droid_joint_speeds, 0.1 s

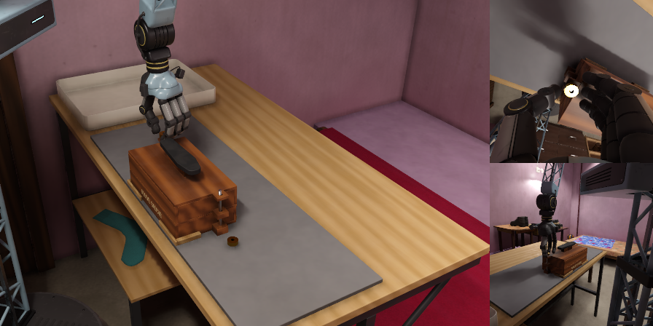R joints -25 60 23 125 79 -23 -17, 392 338 154, 4 -2 -100, 91 -42 4, 37, tips 0 -31 176, 30 28 178, 0 29 178, -30 28 178. Torso joints 790. Camera 889 -1025 891, -16 85 -51, 98 20 2

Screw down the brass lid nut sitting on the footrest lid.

[-0.29, -0.10, -0.33, 0.05, -0.44, 0.33, -1.49, 0.76, 0.000, 0.000, 0.000, 0.000, 0.000, 0.000, 0.000, 0.000, 0.000, 0.000, 0.000, 0.000, 0.000]
